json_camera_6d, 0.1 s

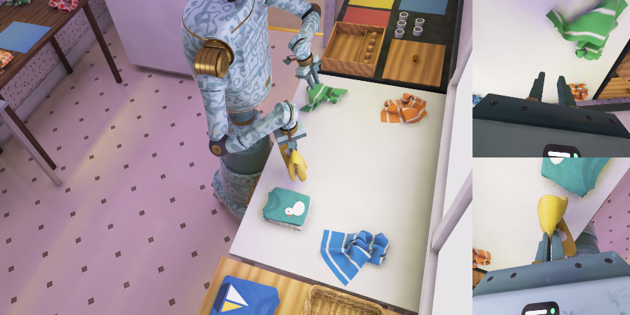R 221 -36 1602, 24 56 79, -94 34 4, 5. L 346 -323 1813, 42 65 64, 62 -72 32, 26. Base. Camera 2279, -11 -61 -79
{"right": {"position": [0.221, -0.036, 1.602], "rotation": [0.251, 0.752, -0.610, -0.939, 0.343, 0.037], "gripper": 0.005}, "left": {"position": [0.346, -0.323, 1.813], "rotation": [-0.664, -0.259, 0.701, 0.618, -0.717, 0.321], "gripper": 0.026}, "base": [0.000, 0.000, 0.000]}

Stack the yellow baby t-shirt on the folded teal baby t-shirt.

{"right": {"position": [0.198, -0.024, 1.595], "rotation": [0.132, 0.781, -0.610, -0.968, 0.234, 0.091], "gripper": 0.000}, "left": {"position": [0.346, -0.324, 1.813], "rotation": [-0.664, -0.259, 0.701, 0.618, -0.718, 0.320], "gripper": 0.026}, "base": [0.000, 0.000, 0.000]}
